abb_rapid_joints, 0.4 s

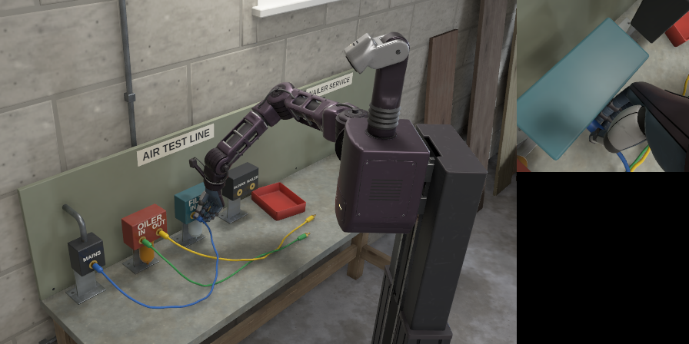R joints 84 64 -122 94 -107 49 -8, 470 -341 140, 53 39 -76, -44 -64 -63, 9, tips 12 28 104, 17 50 107, 3 48 107, -12 42 103, -23 41 92. Torso joints 810. Base. Camera 347 1103 1096, -3 -87 -48, -100 2 3
MoveAbsJ [84.1,64.0,-121.5,93.8,-107.0,48.8,-8.4], vmax, fine, tool0;
g_MoveTo 8.7;
Set_thumb [11.9,27.8,104.5];
Set_index [17.0,50.0,106.7];
Set_middle [3.2,48.3,107.0];
Set_ring [-11.6,42.2,103.3];
Set_little [-23.1,40.5,92.1];
Set_torso [809.6];
Set_base [0.0,0.0,0.0];

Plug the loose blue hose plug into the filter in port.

MoveAbsJ [83.8,65.3,-121.4,97.3,-111.4,49.0,-3.7], vmax, fine, tool0;
g_MoveTo 0.0;
Set_thumb [21.7,76.7,68.5];
Set_index [15.1,17.8,88.6];
Set_middle [4.4,29.1,96.9];
Set_ring [-9.0,32.7,98.5];
Set_base [0.6,-0.5,0.0];
